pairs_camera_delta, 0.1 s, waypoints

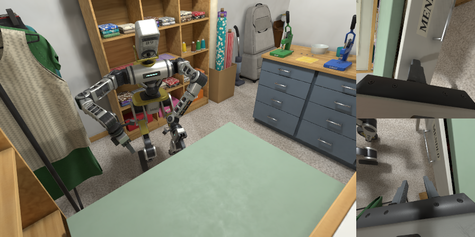R -245 157 1022, 35 72 61, 60 33 -73, 41. L 37 186 1142, 33 86 -39, -25 48 84, 0. Base. Camera 1523, -7 -82 -57

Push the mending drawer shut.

R: position x=+1 y=+2 z=+0 rotation rx=+0.2 ry=-0.2 rz=+0.2 grip=-1 | L: position x=+14 y=+13 z=-12 rotation rx=+0.0 ry=-0.2 rz=+0.1 grip=+1 | base forward=+0 left=+0 turn_left=+0.0
